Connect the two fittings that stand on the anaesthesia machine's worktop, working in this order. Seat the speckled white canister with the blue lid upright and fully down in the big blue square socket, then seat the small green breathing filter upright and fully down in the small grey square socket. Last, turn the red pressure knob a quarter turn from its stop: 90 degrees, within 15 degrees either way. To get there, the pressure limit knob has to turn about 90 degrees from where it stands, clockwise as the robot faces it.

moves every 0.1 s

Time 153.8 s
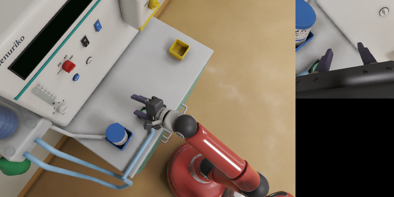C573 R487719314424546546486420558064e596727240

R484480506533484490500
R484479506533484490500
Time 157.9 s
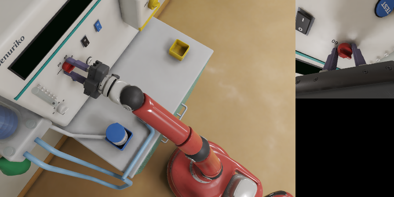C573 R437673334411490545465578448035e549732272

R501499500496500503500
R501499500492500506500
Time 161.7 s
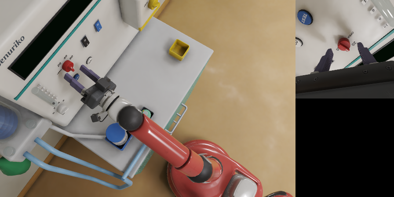C573 R445672327423487563457437435063e551729253

R528487481e527492490
R521488485e519495495
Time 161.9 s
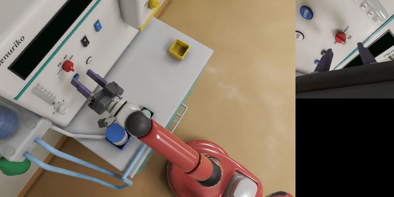C573 R451669323424487563457437435063e558727250

R512493492e509498498
Re502500499
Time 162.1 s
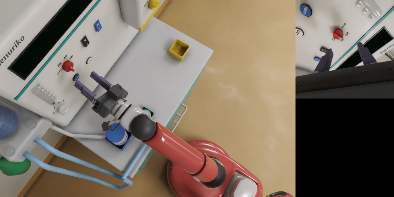C573 R454668321424488563457437435063e560727250

R501499500
hold
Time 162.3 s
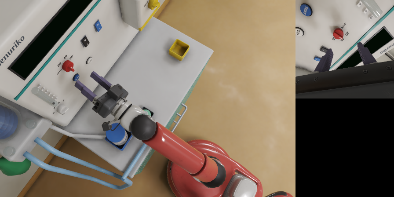C573 R454668321424488563457437435063e560727250

hold
hold
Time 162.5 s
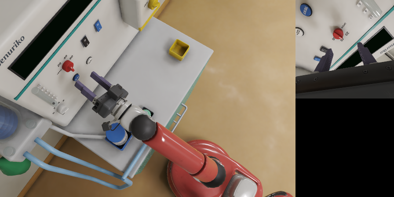C573 R454668321424488563457437435063e560727250

hold
hold
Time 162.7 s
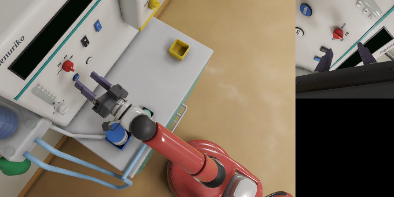C573 R454668321424488563457437435063e560727250

hold
hold
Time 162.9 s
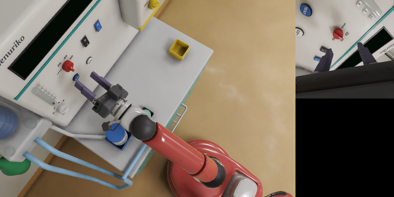C573 R454668321424488563457437435063e560727250

hold
hold
